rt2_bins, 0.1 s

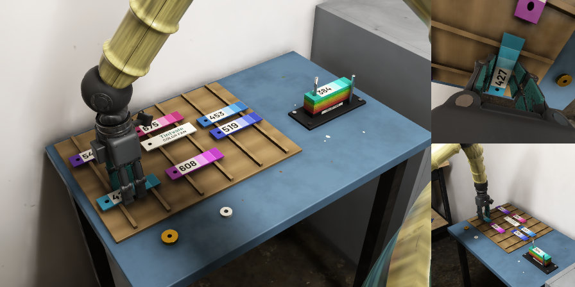R 766 -174 814, -1 0 -100, -98 20 1, 40. Base. Camera 133 187 1500, 55 -53 -64, -71 -70 -3

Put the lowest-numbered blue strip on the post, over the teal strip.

0 128 128 128 128 128 128 191 128 128 128
